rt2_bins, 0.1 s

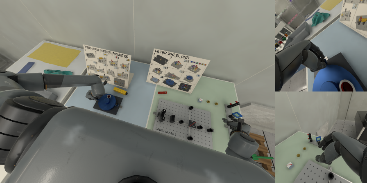R 379 -492 162, 63 11 -77, 16 -99 0, 29, tips 17 24 124, 26 69 125, 6 70 124, -13 41 67. L 311 431 60, 1 0 -100, 7 -100 0, 14, tips 17 -29 124, 25 -58 125, 6 -60 125, -13 -41 62. Base. Head 17 62. Camera 113 19 748, 45 14 -88, 29 -96 0

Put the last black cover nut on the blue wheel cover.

0 128 128 128 128 128 128 178 128 128 128 128 128 128 128 128 128 128 128 128 128 127 127 128 128 105 255 128 128 128 128 128 128 128 128 128 128 128 128 128 128 128 128 128
